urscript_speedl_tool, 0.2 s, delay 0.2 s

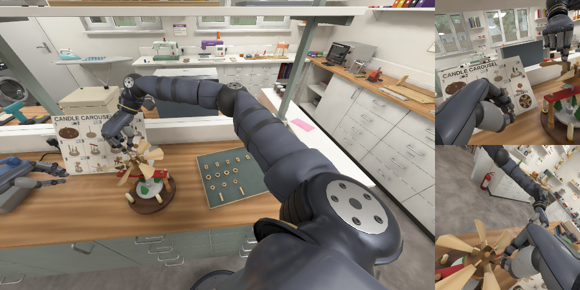R -323 365 366, -4 100 -8, -66 -9 -74, 0, tips 16 37 124, 17 50 125, 7 45 63, -10 43 56, -22 42 51. L -534 425 292, 53 78 34, 0 40 -92, 5, tips 15 -37 125, 21 -57 126, 4 -57 126, -12 -57 122, -28 -60 109. Base. Head -41 43. Camera 637, 0 68 73, 100 0 0

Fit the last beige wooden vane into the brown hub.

speedl(in_tool([0.019, -0.001, 0.001, 0.05, -0.32, -0.12]), a=5) # right
rq_move(255) # right
set_thumb([0.000, 0.000, 0.000]) # right
set_index([0.000, 0.000, 0.000]) # right
set_middle([0.000, 0.000, 0.000]) # right
set_ring([0.000, 0.000, 0.000]) # right
set_little([0.000, 0.000, 0.000]) # right
speedl(in_tool([0.000, 0.000, 0.000, 0.00, 0.00, 0.00]), a=5) # left
rq_move(241) # left
set_thumb([0.000, 0.000, 0.000]) # left
set_index([0.000, 0.000, 0.000]) # left
set_middle([0.000, 0.000, 0.000]) # left
set_ring([0.000, 0.000, 0.000]) # left
set_little([0.000, 0.000, 0.000]) # left
set_base([0.000, 0.000, 0.00])
set_head([0.00, 0.00])
